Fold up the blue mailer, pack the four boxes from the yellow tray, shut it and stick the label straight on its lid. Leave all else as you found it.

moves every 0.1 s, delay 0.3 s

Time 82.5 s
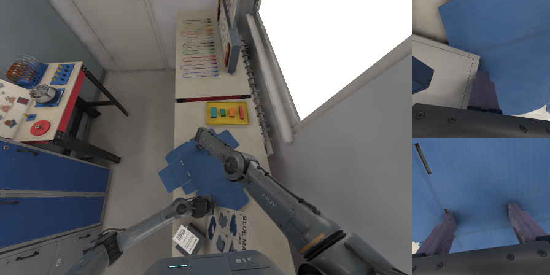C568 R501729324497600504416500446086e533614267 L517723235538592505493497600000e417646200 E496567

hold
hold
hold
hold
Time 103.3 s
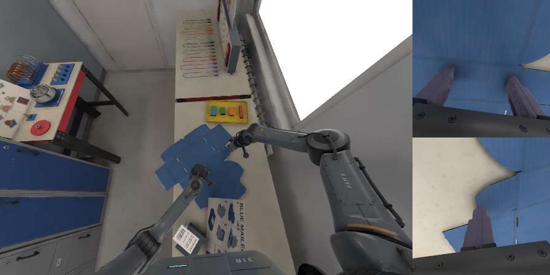C568 R543722320476597506423484438000e597599280 L495729276496600506417500444085e450651200 E496567

hold
hold
hold
hold
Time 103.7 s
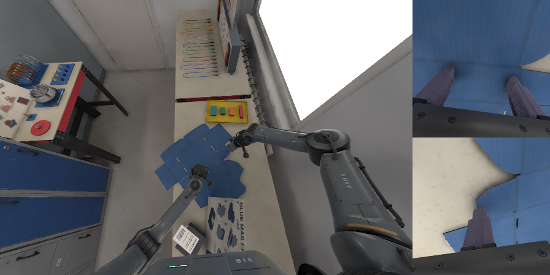C568 R543722320476597506423484438000e597599280 L495729276497600506417501444085e450651200 E496567

hold
hold
hold
hold
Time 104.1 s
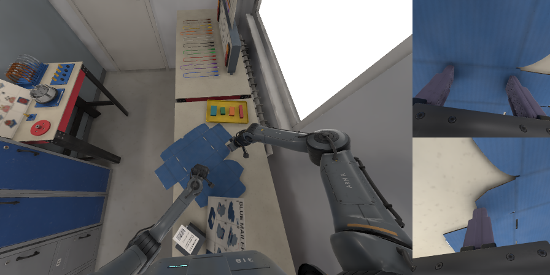C568 R543722320476597506423484438000e597599280 L495729276497600506417500444085e450651200 E496567

hold
hold
hold
hold
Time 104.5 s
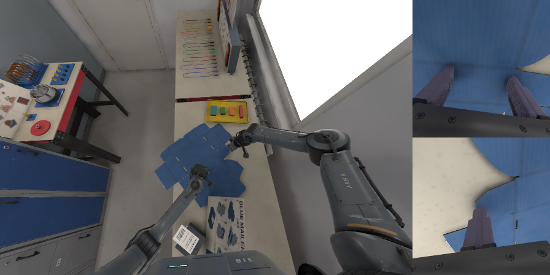C568 R543722320476597506423484438000e597599280 L495729276497600506417500444085e450651200 E496567

hold
hold
hold
hold
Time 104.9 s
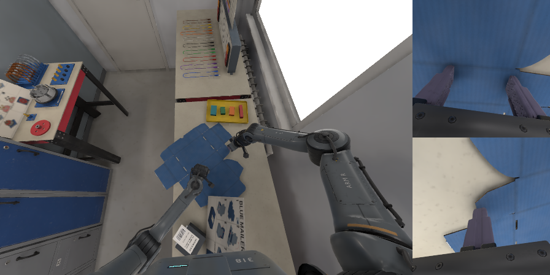C568 R543722320476597506423484438000e597599280 L495729276497600506417500444085e450651200 E496567

hold
hold
hold
hold
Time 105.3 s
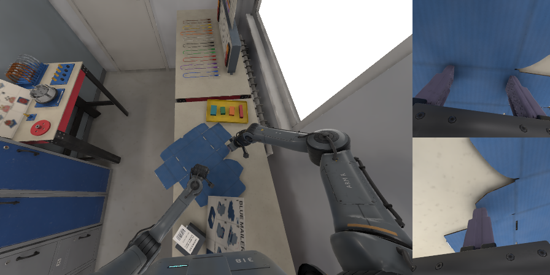C568 R543722320476597506423484438000e597599280 L495729276497600506417501444085e450651200 E496567

hold
hold
hold
hold
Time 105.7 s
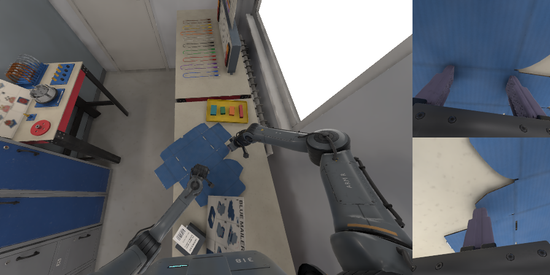C568 R543722320476597506423484438000e597599280 L495729276497600506417501444085e450651200 E496567

hold
hold
hold
hold
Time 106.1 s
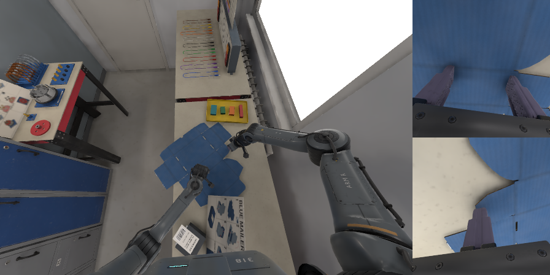C568 R543722320476597506423484438000e597599280 L495729276497600506417501444085e450651200 E496567

hold
hold
hold
hold
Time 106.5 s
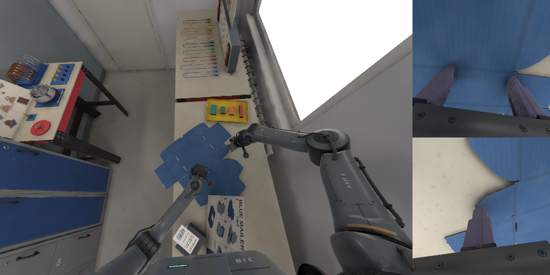C568 R543722320476597506423484438000e597599280 L495729276497600506417501444085e450651200 E496567

hold
hold
hold
hold
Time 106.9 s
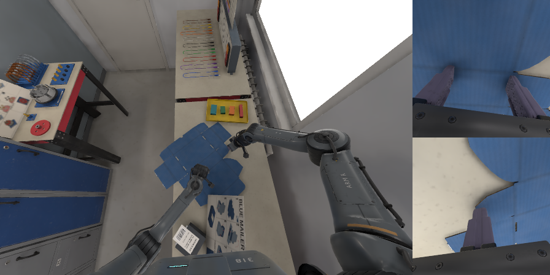C568 R543722320476597506423484438000e597599280 L495730276496600506417500444085e450651200 E496567

hold
hold
R500500502
R498502511499498498500
